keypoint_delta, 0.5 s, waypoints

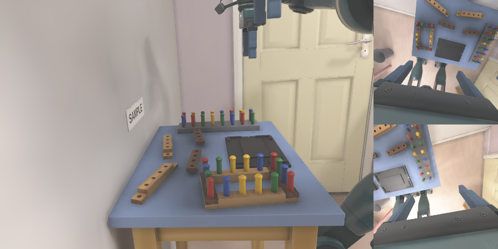R 185 42 839, 0 100 0, 7 0 100, 110. L 142 -39 511, 0 100 0, 7 0 100, 109. Base. Camera 1001, -2 29 96, 100 7 0

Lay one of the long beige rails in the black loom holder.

R500500500 L460554497479500437520500564 B500500500
